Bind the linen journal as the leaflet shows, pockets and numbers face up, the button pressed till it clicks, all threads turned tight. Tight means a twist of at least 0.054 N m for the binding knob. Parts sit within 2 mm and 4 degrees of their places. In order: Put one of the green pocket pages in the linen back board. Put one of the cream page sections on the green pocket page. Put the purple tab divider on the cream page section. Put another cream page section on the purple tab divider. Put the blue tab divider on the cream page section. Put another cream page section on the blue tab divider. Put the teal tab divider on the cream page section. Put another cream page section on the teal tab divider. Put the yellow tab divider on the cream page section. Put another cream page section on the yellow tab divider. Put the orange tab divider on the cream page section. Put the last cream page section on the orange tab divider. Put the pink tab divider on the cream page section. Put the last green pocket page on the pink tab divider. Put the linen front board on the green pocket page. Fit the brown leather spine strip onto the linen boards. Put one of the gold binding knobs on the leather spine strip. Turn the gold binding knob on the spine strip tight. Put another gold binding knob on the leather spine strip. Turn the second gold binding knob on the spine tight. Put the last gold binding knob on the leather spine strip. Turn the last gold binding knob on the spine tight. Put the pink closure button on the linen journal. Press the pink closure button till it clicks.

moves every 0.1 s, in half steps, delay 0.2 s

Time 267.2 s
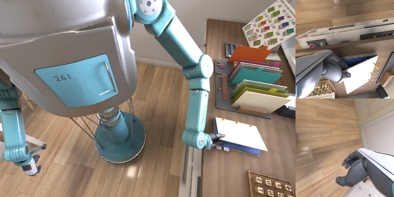C557 R344712279463584541507546411040t515519625i521574625m504575626e352613336 L589664300595510529503403526004t515462624i520443625m506444625e550599350

hold
Lm500501500
Li500501500
hold
hold
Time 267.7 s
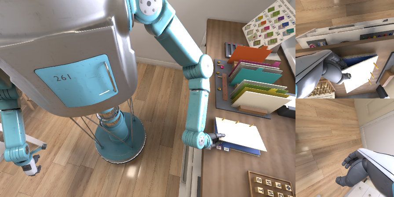C557 R344712279463584541507546411040t515519625i521574625m504575626e352613336 L589664300595510529503403526009t515465624i520441624m506441624e550599350

L481500495
L462500490
L452498486
L451496484
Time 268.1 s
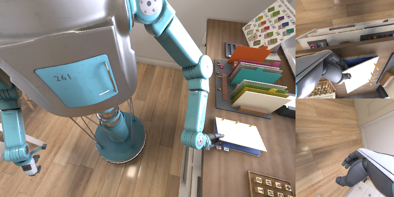C557 R344712279463584541507546411040t515519625i521574625m504575626e352613336 L586664299595510529503403526009t515465624i520441624m506441624e549599350

L453492485
L459488487t500501500m500500501
L475492493i500499501m499499501
Li501499501m499498501
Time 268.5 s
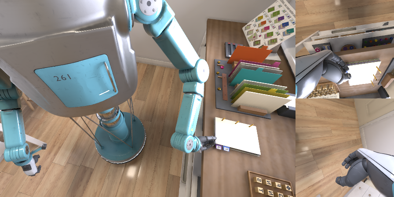C557 R344712279463584541507546411040t515519625i521574625m504575626e352613336 L575663296595510529503403526008t515465624i520442624m506442624e546602347

Lt500501500
Li501499500
hold
Le488512508
Le473526517
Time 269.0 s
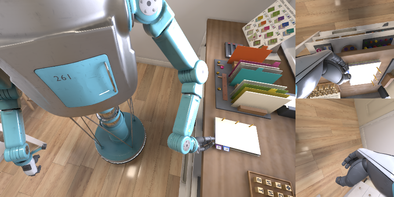C557 R344712279463584541507546411040t515519625i521574625m504575626e352613336 L574662296595510529503403526011t515466624i521440625m505440625e545603346

L500500500e462534521
Le458534520
L500500500500500500500e452534518
Le449532515
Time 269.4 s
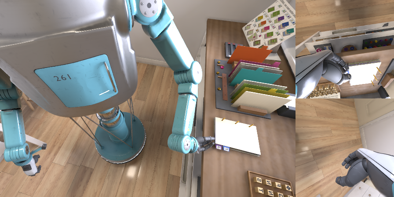C557 R344712279463584541507546411040t515519625i521574625m504575626e352613336 L574662296595511530503403526012t515466624i521440625m505440625e540607349

Le447530511
Le442528507
L498500499e441526503
Le439522499
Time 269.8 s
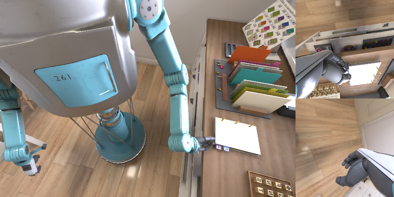C557 R344712279463584541507546411040t515519625i521574625m504575626e352613336 L574662296595511530503403526012t515466624i521440625m505440625e530614352

Le441518496
L499500502
Le486504499
hold
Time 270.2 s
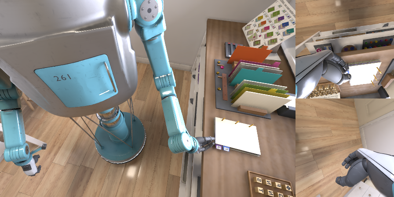C557 R344712279463584541507546411040t515519625i521574625m504575626e352613336 L574662295595511530503403526012t515466624i521440625m505440625e517619352

hold
L503484500492502504500
L507466501482502506500
L513452503475500508500
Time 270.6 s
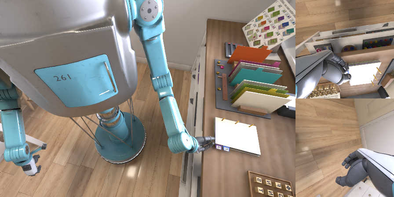C557 R344712279463584541507546411040t515519625i521574625m504575626e352613336 L574662296595511530503404526012t515466624i521440625m505440625e515619353

L519444505470500509500
L526442506467502509500
L532444508467502509500
L536448509467502512500
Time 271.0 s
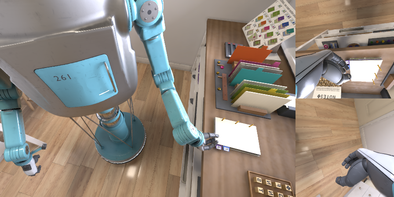C557 R344712279463584541507546411040t515519625i521574625m504575626e352613336 L576653296594521526509410542012t515466624i521440625m505440625e517619359

L541450510467502512500
L544452510467502509500
L546456510467500509500
L548458511466500511500
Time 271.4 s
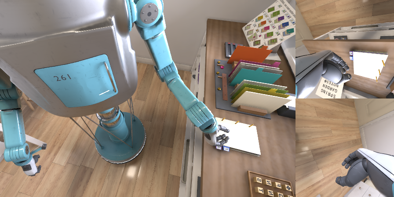C557 R344712279463584541507546411040t515519625i521574625m504575626e352613336 L585641298592536516517427566012t515466624i521440625m505440625e522617369

L551460510467502509500e518488525
L552464512468502510500e518488522
L550468512468502510500e518488522
L541474510474502507500e515490517
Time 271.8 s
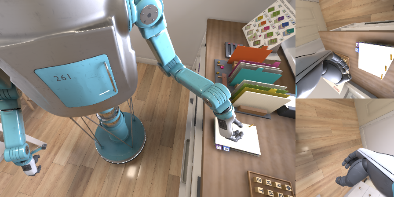C557 R344712279463584541507546411040t515519625i521574625m504575626e352613336 L594633299589545506522444580012t515466624i521440625m505440625e526615373

L531480507481500505500
L517490504490500502500
hold
hold
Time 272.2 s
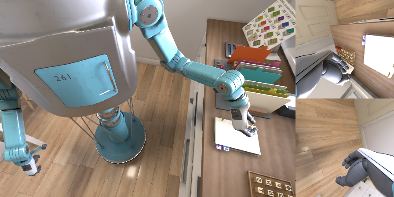C557 R344712279463584541507546411040t515519625i521574625m504575626e352613336 L603627301586551496526464589012t515466624i521440625m505440625e529613377

hold
B497503504
B489510514
B477519527
